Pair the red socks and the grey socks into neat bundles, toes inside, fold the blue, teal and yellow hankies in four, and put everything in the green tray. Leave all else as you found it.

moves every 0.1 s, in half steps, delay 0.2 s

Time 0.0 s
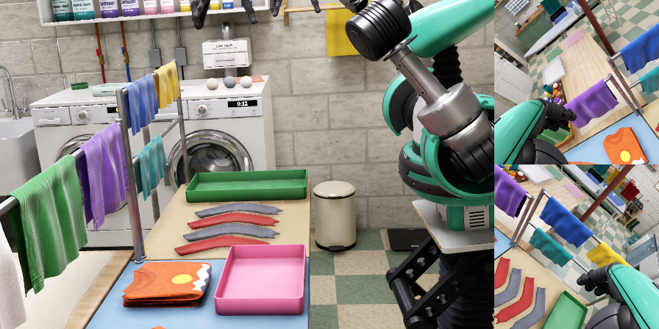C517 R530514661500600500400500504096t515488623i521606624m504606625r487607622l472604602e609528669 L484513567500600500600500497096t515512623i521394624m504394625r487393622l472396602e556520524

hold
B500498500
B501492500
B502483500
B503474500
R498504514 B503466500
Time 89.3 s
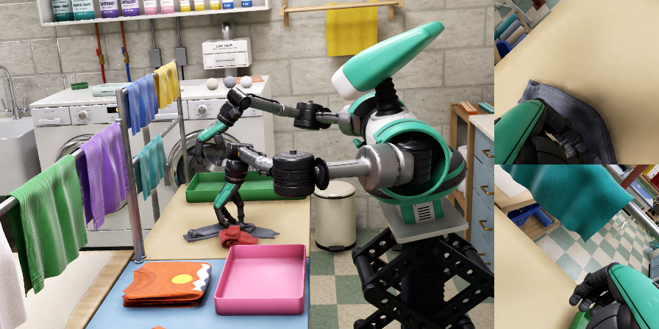C517 R458627688500600500400500495033t515523624i521571625m504571625r487571621l473573609e542608743 L477660637537593495592462489016t515468624i521438626m504436625r487435622l471435610e515600557

Lr500497500
Ll500499500
hold
hold
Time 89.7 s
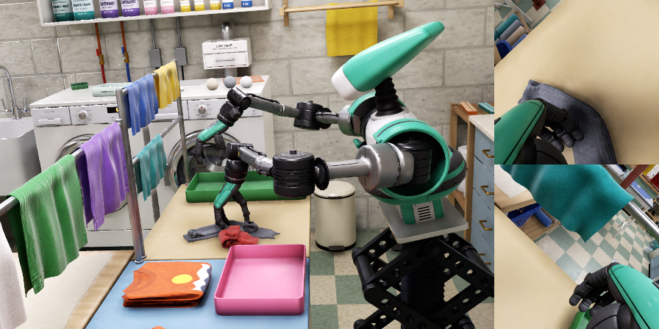C517 R458627688500600500400500495033t515523624i521571625m504571625r487571621l473573609e542608743 L477660637537593495592462489035t515478625i521429625m504429625r487428621l472426609e515600557

hold
L502496499
hold
L500494500
L500494500
L502490499
L502486499
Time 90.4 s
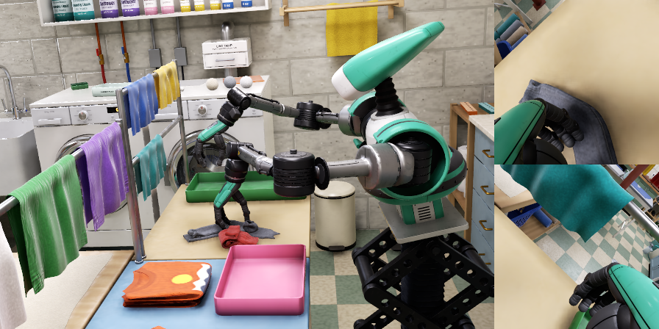C517 R458627688500600500400500495033t515523624i521571625m504571625r487571621l473573609e542608743 L477659636537593495592462489035t515478625i521429625m504429625r487428621l472426609e515599557

L504484499
L504480499501502502500
L506476498501502504500
L507472497502504509500
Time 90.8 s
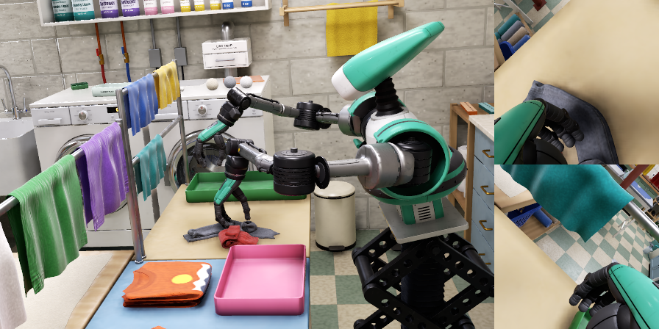C517 R458627688500600500400500495033t515523624i521571625m504571625r487571621l473573609e542608743 L478656636537593495592463488035t515478625i521429625m504428625r487428621l472426609e516598556

L512470496503508513500
L515472496503512516500
L516480495503512516500
L510488497
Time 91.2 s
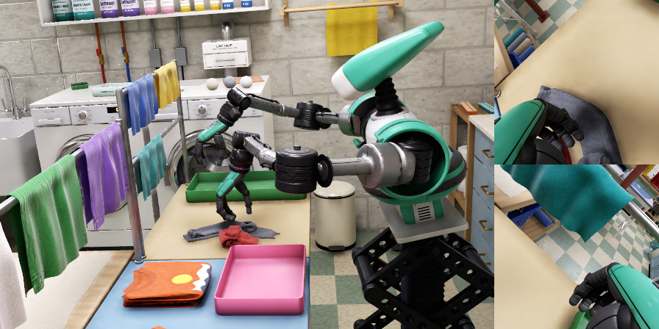C517 R458627688500600500400500495033t515523624i521571625m504571625r487571621l473573609e542608743 L480651635528596495594471483035t515478625i521429625m504428625r487428621l472426609e517596552

L504496499501502504500
hold
hold
L512502493502508506500
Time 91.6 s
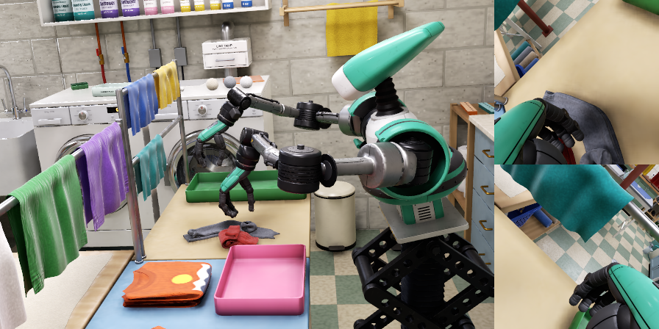C517 R458627688500600500400500495033t515523624i521571625m504571625r487571621l473573609e542608743 L481649635523597495595476480035t515478625i521429625m504428625r487428621l472426609e518595550

L527504486504516512500
L539508482504520515500e519502457
L544510478504520515500e524500453
L543512481506520513500
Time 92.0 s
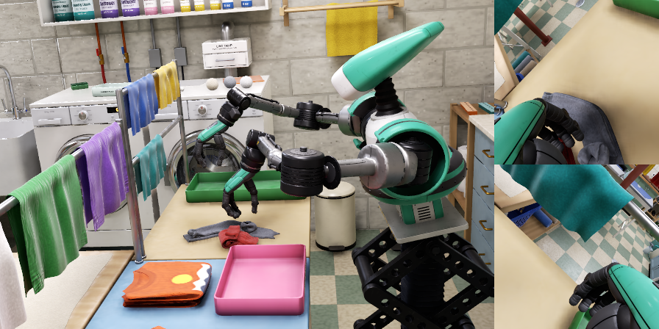C517 R458627688500600500400500495033t515523624i521571625m504571625r487571621l473573609e542608743 L485650633516599495594483471035t515478625i521429625m504428625r487428621l472426609e521596545

L540512483506520511500
L537516486505516509500
L533516487505514509500
L528518487505512509500
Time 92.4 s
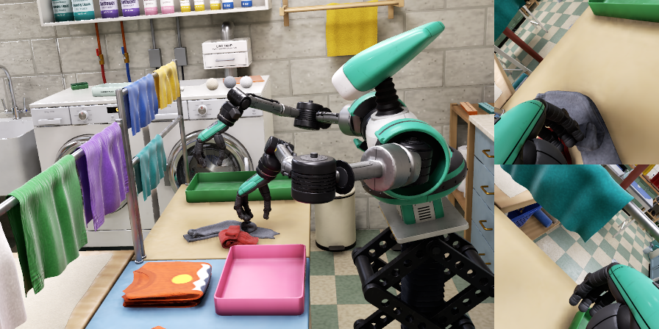C517 R458627688500600500400500495033t515523624i521571625m504571625r487571621l473573609e542608743 L493653630507600497590493458035t515478625i521429625m504428625r487428621l472426609e526597536

L525518490503510507500
L521518491502508506500
L515518493503506503500
L512518496503504503500
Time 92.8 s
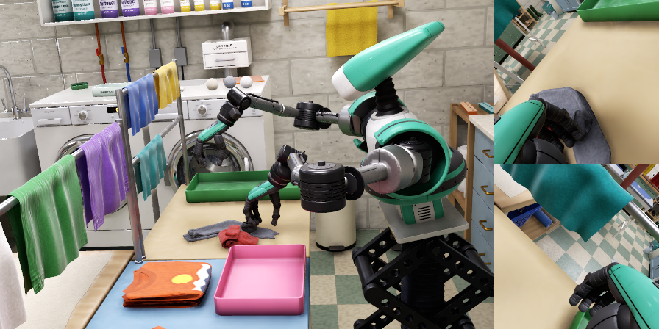C517 R458627688500600500400500495033t515523624i521571625m504571625r487571621l473573609e542608743 L498657628501600499587499451035t515478625i521429625m504428625r487428621l472426609e529600531

L507518497503504503500
L504516499
L503516500
L503510500
